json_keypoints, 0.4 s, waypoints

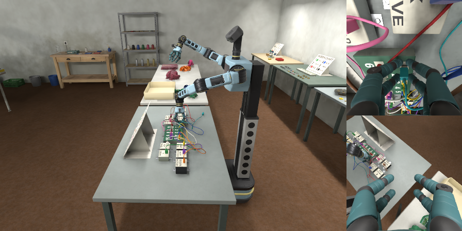R 570 -362 503, 40 40 -82, 71 -71 0, 40, tips 19 -28 131, 19 28 131, -19 28 131, -19 -28 131. L 499 127 74, -1 33 -94, -100 0 1, 4, tips 19 10 131, 19 -10 131, -19 -15 132, -19 15 132. Base. Camera 458 1714 888, 5 -90 -43, -100 -5 -2
{"right": {"points": [521.9, -410.2, 602.1, 548.4, -340.7, 503.3, 590.8, -383.1, 503.0], "thumb": [18.6, -28.1, 130.9], "index": [18.6, 28.1, 130.9], "middle": [-18.6, 28.1, 131.2], "ring": [-18.6, -27.8, 131.4]}, "left": {"points": [499.6, 87.8, 187.8, 486.8, 127.2, 74.5, 510.9, 127.3, 74.4], "thumb": [18.6, 10.3, 131.3], "index": [18.6, -10.1, 130.7], "middle": [-18.6, -14.7, 132.2], "ring": [-18.6, 14.6, 132.3]}, "base": [0.0, 0.0, 0.000]}

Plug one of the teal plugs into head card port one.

{"right": {"points": [521.8, -410.7, 602.0, 548.2, -341.2, 503.1, 590.8, -383.7, 502.9], "index": [18.6, 28.2, 130.8], "middle": [-18.6, 28.3, 131.2], "ring": [-18.6, -27.9, 131.4]}, "left": {"points": [499.3, 96.4, 186.2, 486.1, 126.2, 70.1, 510.6, 126.3, 69.9], "thumb": [18.6, 9.8, 130.6], "index": [18.6, -10.7, 131.2], "middle": [-18.6, 24.3, 107.7], "ring": [-18.6, -24.2, 108.2]}, "base": [0.1, 0.1, 0.000]}
